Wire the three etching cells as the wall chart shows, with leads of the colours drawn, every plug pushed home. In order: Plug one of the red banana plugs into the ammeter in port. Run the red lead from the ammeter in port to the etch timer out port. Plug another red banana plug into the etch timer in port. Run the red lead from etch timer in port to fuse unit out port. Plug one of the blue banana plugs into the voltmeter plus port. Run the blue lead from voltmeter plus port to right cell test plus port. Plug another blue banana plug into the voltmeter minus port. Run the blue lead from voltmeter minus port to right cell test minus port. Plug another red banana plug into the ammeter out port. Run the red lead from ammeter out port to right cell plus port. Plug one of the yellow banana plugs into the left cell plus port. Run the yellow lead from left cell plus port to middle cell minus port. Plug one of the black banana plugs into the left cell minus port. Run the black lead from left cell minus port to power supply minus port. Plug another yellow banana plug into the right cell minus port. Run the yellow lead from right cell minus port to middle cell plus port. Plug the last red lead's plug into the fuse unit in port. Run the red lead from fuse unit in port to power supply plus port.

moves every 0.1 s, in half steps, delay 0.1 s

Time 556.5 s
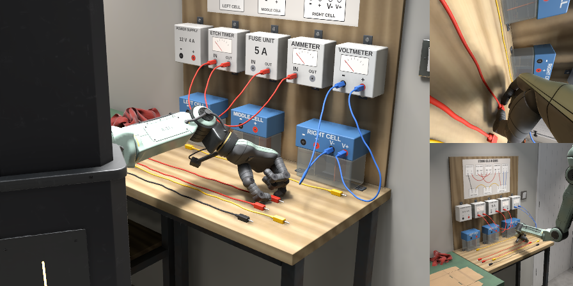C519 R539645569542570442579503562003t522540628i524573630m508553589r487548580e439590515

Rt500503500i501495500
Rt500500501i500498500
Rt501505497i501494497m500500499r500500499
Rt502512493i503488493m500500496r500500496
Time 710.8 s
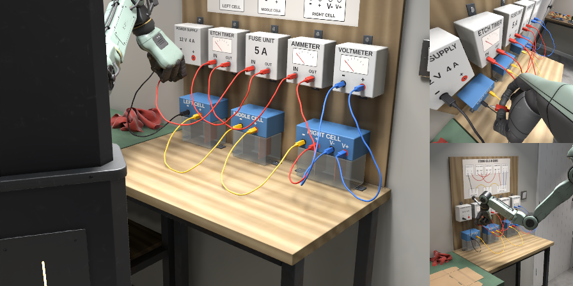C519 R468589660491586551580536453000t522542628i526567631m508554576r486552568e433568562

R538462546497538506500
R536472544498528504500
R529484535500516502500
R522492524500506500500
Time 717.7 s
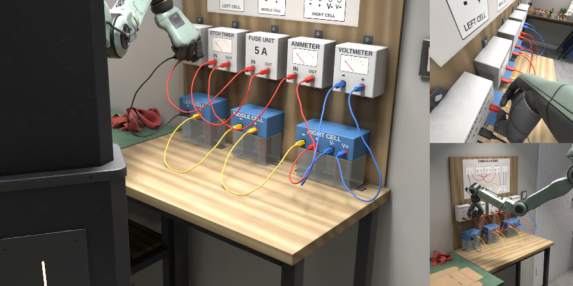C519 R480577672500585553570538439003t521540628i524570631m508554576r486552568e439549579

R441488462t501490502i499511499m500500507r500499506
R475500485t501489502i499510500m500500507r500499506
Rt500490502i499510500m500500506r500498505
R502502500t499493502i498508502m500499505r500498505
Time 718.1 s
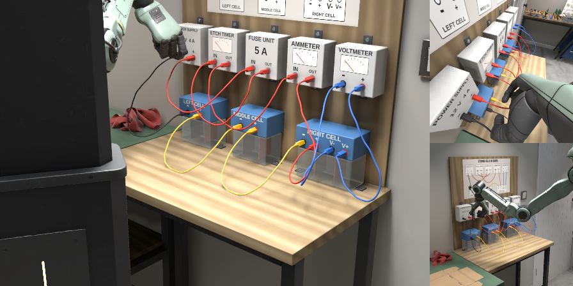C519 R469574664501585553569538438021t522528630i523583630m508553584r487550575e434555575

R500500500500500500500t499497500
R498498496502500498500
R494498481511500495500t497496505i499504506
R491500465519498492500t497493512i498507512
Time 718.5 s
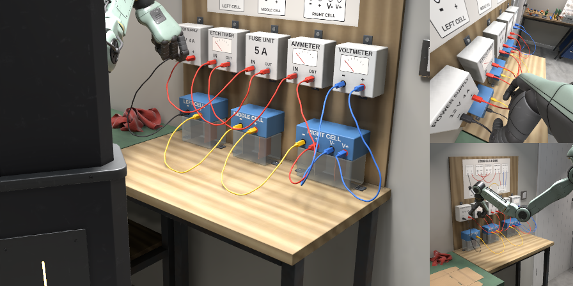C519 R469574664501585553569538438030t521522631i521591632m508552589r487548580e434556574

R491502453525496488500t499492514i499508514
R489500445529496487500t501494510
R486500438531496487500i500502504
R486502434534496485500
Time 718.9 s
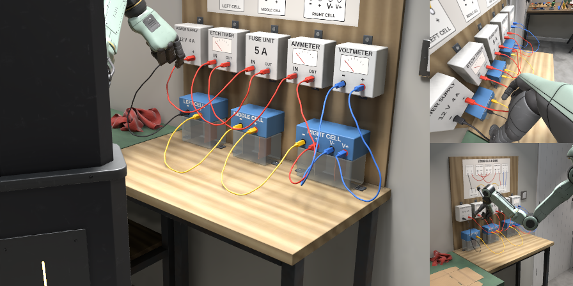C519 R467574655506574568574542448044t519513646i520600647m508552589r487548580e430570560

R487502430534496485500
R485502428532496485500
R485502426532496485500
R485500424529496487500
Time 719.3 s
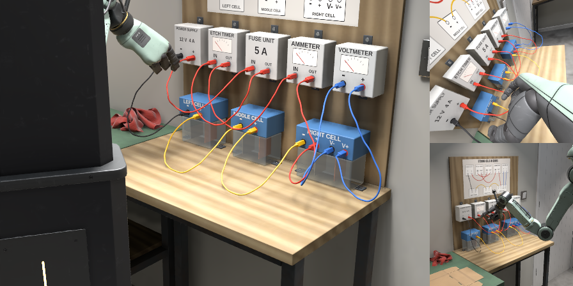C519 R464573640510554584580545461045t520512647i520601649m508552589r487548580e426585536

R484500422527496489500
R485500426525496488500
R487500432523498490500
R488500441517498494500
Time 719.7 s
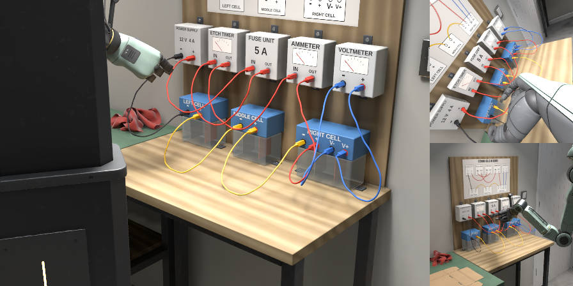C519 R461572624512534593586544473045t520512647i520601649m508552589r487548580e424592507

R492502455513498495500
R495502471508500497500
R497500488
hold
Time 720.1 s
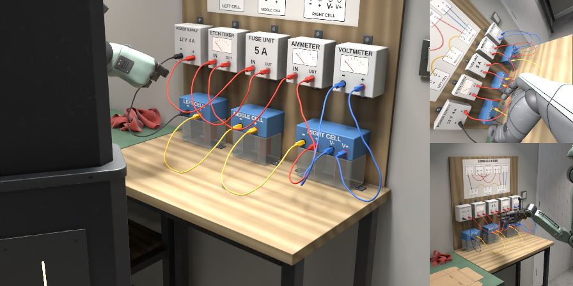C519 R459571613512524596588543479045t520512647i520601649m508552589r487548580e424593491

hold
hold
hold
hold
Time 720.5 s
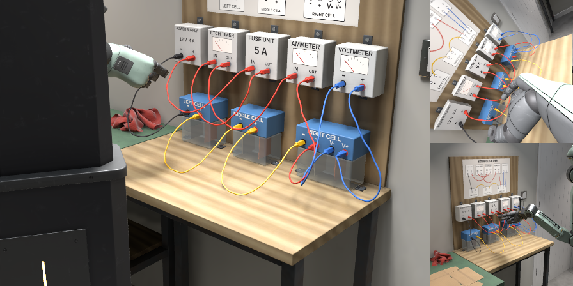C519 R459571613512524596588543479045t520512647i520601649m508552589r487548580e424593490

hold
hold
hold
hold
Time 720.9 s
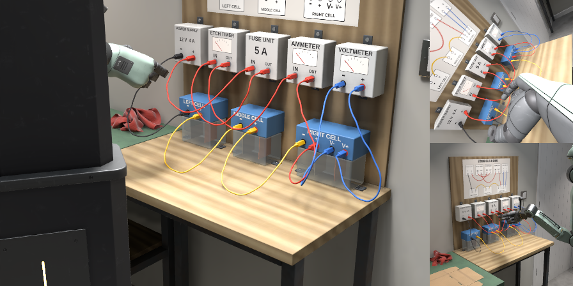C519 R459571613512524596588543479045t520512647i520601649m508552589r487548580e424593490

hold
hold
hold
hold
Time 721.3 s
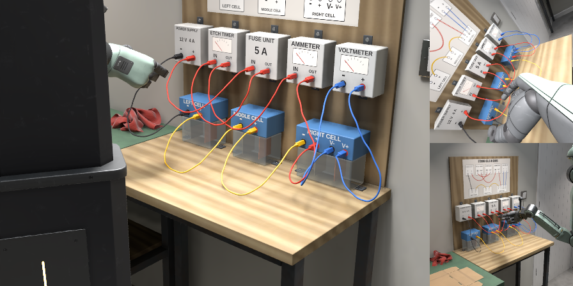C519 R459571613512524596588543479045t520512647i520601649m508552589r487548580e424593490

done
